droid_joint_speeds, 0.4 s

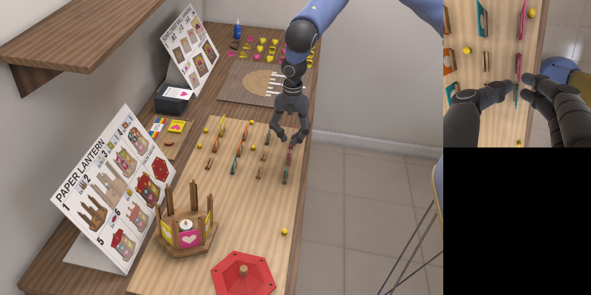R joints 117 50 -127 128 -69 8 -18, 575 -293 930, -7 1 -100, -100 -1 7, 12, tips 0 -18 176, 15 16 178, -15 16 178. Torso joints 686. Base. Camera 551 764 1742, 18 -75 -64, -97 -25 1

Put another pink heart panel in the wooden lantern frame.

[-0.06, 0.06, -0.04, 0.00, 0.01, -0.09, -0.07, 0.92, 0.000, 0.000, 0.000, 0.000, 0.000, 0.000, 0.000, 0.000, 0.000, 0.000, 0.000, 0.000, 0.000]
